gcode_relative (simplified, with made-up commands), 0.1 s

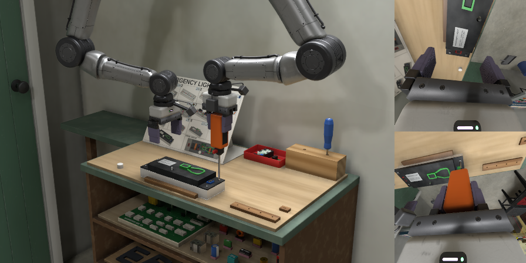R 78 -143 230, 0 0 -100, -8 -100 0, 42. L 70 61 167, 0 0 -100, -100 9 0, 94. Base. Camera -1215 -943 737, 78 53 -33, 56 -83 -1

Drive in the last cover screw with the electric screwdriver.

T1 G91 G1 X0.0 Y0.0 Z0.0 A0.0 B0.0 C0.0 S32.0
